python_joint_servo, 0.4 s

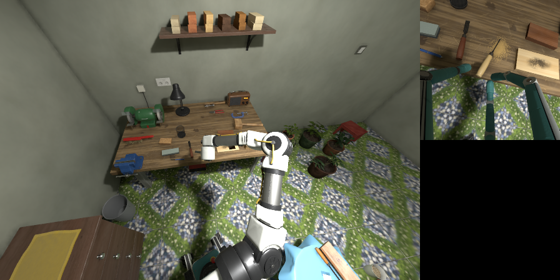R joints -41 142 31 102 -101 48 8, 671 -297 923, 53 -21 -82, -54 -83 -14, 31, tips 0 -49 200, 7 4 200, -7 4 199. Torso joints 286. Base. Head -28 50. Camera 124 -44 1806, 56 -30 -77, -47 -88 0
arm.servo_j([-0.723, 2.471, 0.540, 1.778, -1.757, 0.833, 0.137])
arm.gripper.move(0.031)
arm.move_thumb(0.000, -0.049, 0.200)
arm.move_index(0.007, 0.004, 0.200)
arm.move_middle(-0.007, 0.004, 0.199)
torso.move(0.286)
base.move(0.000, 0.000, 0.000)
head.move(-0.487, 0.873)

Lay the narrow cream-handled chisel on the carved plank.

arm.servo_j([-0.699, 2.499, 0.501, 1.788, -1.760, 0.799, 0.170])
torso.move(0.271)
